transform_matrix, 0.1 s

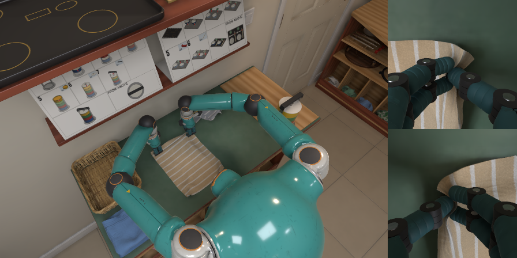R 551 -73 58, 0 0 -100, -100 -4 0, 0, tips 0 -8 146, 12 5 147, -12 3 146. L 552 119 57, 0 0 -100, 100 5 0, 0, tips 0 4 145, 12 -6 146, -12 -6 147. Base. Camera -78 271 1148, 48 -29 -83, -55 -84 -3
right matrix: 0.043 -0.999 -0.001 0.551 -0.999 -0.043 -0.004 -0.073 0.004 0.001 -1.000 0.058; gripper: 0.000; thumb: 0.000 -0.008 0.146; index: 0.012 0.005 0.147; middle: -0.012 0.003 0.146
left matrix: -0.049 0.999 0.005 0.552 0.999 0.049 -0.005 0.119 -0.005 0.004 -1.000 0.057; gripper: 0.000; thumb: 0.000 0.004 0.145; index: 0.012 -0.006 0.146; middle: -0.012 -0.006 0.147
base: 0.000 0.000 0.000

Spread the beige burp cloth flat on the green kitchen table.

right matrix: 0.043 -0.999 0.008 0.555 -0.999 -0.043 -0.001 -0.073 0.001 -0.008 -1.000 0.057; thumb: 0.000 0.024 0.125; index: 0.012 -0.020 0.133; middle: -0.012 -0.020 0.132
left matrix: -0.049 0.999 0.017 0.556 0.999 0.049 -0.005 0.119 -0.006 0.017 -1.000 0.056; thumb: 0.000 -0.027 0.124; index: 0.012 0.018 0.133; middle: -0.012 0.019 0.132
